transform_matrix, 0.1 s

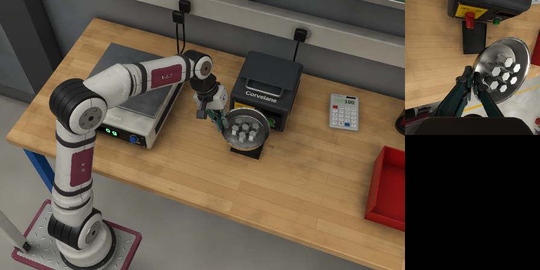R 739 -276 179, 1 -34 -94, 0 -94 34, 3. Camera -19 -493 1292, 52 20 -83, 35 -94 0
matrix: 1.000 -0.002 0.014 0.739 0.002 -0.939 -0.344 -0.276 0.014 0.344 -0.939 0.179; gripper: 0.003

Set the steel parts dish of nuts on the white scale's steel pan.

matrix: 1.000 -0.001 0.015 0.753 0.005 -0.936 -0.351 -0.227 0.014 0.351 -0.936 0.181; gripper: 0.000
